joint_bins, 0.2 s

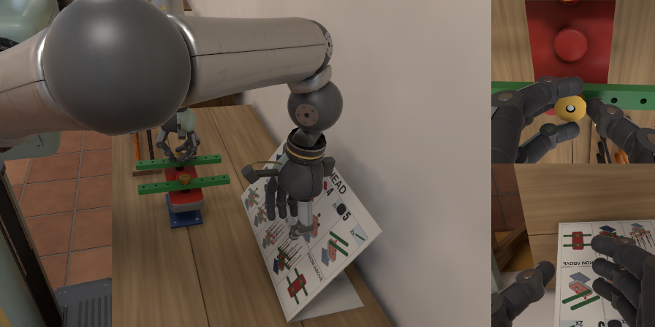R joints 134 52 -134 105 -76 23 46, 504 -357 288, -1 1 -100, 0 100 1, 34, tips 0 -26 145, 23 25 147, 0 26 147, -23 25 147. L joints 126 8 -132 129 -42 9 -165, 368 60 166, -1 0 -100, -99 10 1, 29, tips 0 20 145, 23 -1 140, 0 -26 147, -23 0 139. Torso joints 740. Base. Camera 259 -762 746, 28 76 -59, 95 -30 8

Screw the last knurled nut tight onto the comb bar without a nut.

128 128 128 128 128 128 128 69 128 128 128 128 128 128 128 128 128 128 128 128 127 128 129 129 127 126 136 63 128 131 128 128 125 129 128 125 128 128 124 129 128 128 128 128
